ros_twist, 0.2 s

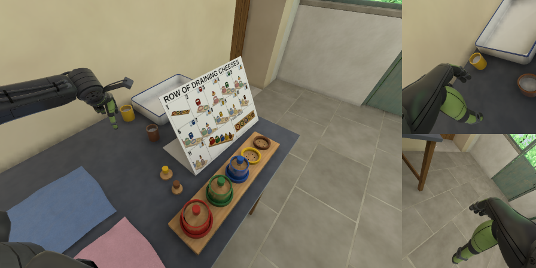R 155 -568 191, 0 0 -100, 100 0 0, 96, tips 15 -12 123, 21 106 124, 4 106 125, -13 107 122, -28 104 102. L 497 492 136, 0 -1 -100, -77 -64 1, 78, tips 15 0 124, 24 -93 125, 6 -93 125, -10 -40 66, -21 -39 60. Base. Head 18 45. Camera 97 25 575, 67 22 -71, 31 -95 0

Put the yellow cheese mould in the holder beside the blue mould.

right_twist: {linear: {x: 0.002, y: 0.001, z: 0.000}, angular: {x: 0.00, y: 0.00, z: 0.00}}
right_gripper: {position: 0.096}
right_thumb: {thumb_x: 0.000, thumb_y: 0.000, thumb_z: 0.000}
right_index: {index_x: 0.000, index_y: 0.000, index_z: 0.000}
right_middle: {middle_x: 0.000, middle_y: 0.000, middle_z: 0.000}
right_ring: {ring_x: 0.000, ring_y: 0.000, ring_z: 0.000}
right_little: {little_x: 0.000, little_y: 0.000, little_z: 0.000}
left_twist: {linear: {x: 0.170, y: 0.122, z: -0.022}, angular: {x: 0.00, y: 0.00, z: 0.00}}
left_gripper: {position: 0.077}
left_thumb: {thumb_x: 0.000, thumb_y: 0.000, thumb_z: 0.000}
left_index: {index_x: 0.000, index_y: 0.000, index_z: 0.000}
left_middle: {middle_x: 0.000, middle_y: 0.000, middle_z: 0.000}
left_ring: {ring_x: 0.000, ring_y: 0.000, ring_z: 0.000}
left_little: {little_x: 0.000, little_y: 0.000, little_z: 0.000}
cmd_vel: {linear: {x: 0.000, y: 0.000}, angular: {z: 0.00}}
head: {pan: 0.00, tilt: 0.00}
